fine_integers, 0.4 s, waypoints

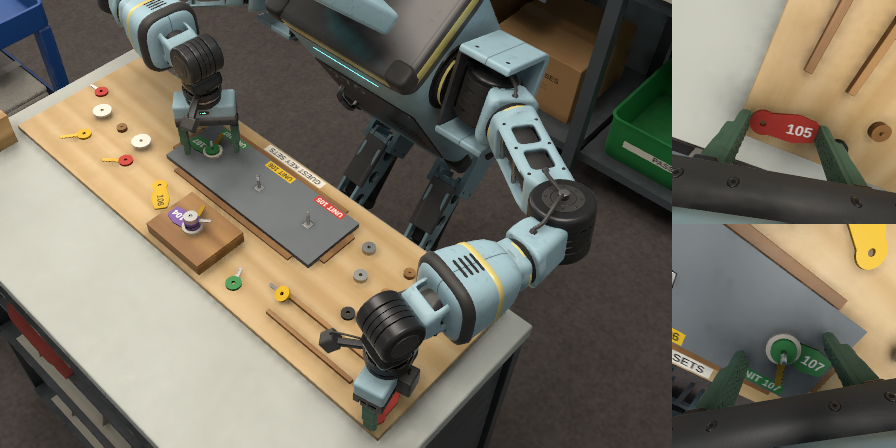R 409 -130 42, 0 0 -100, 74 -67 0, 82. L 573 461 24, -1 -1 -100, -97 -23 1, 71. Base. Camera 1026 804 1097, -46 -45 -76, -70 72 0
40887,-13049,4249,28728,12681,-28,8177,57279,46064,2443,24583,-19388,-36,7090,0,0,0

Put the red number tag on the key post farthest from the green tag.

40895,-13042,5629,28719,12679,-30,8177,57079,45732,3632,24685,-19295,-13,6090,1,2,0
